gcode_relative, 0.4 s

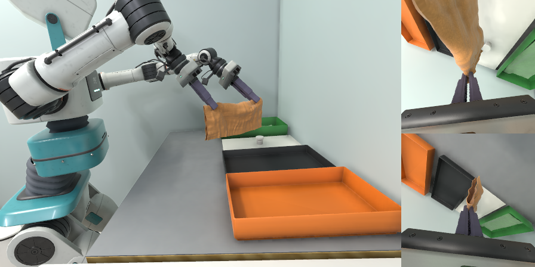R 534 -87 205, 54 -18 -82, -7 97 -25, 3. L 716 -71 203, 56 -44 -70, 11 88 -46, 7. Base. Camera 287 -795 330, 25 92 -29, 95 -28 -9

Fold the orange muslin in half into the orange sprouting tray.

T1 G91 G1 X0.0 Y0.0 Z0.0 A0.0 B0.0 C0.0 S5.7
T2 G91 G1 X0.6 Y-1.2 Z0.7 A0.0 B0.0 C0.0 S6.3
M100 (base) 0.0 0.0 -13.4
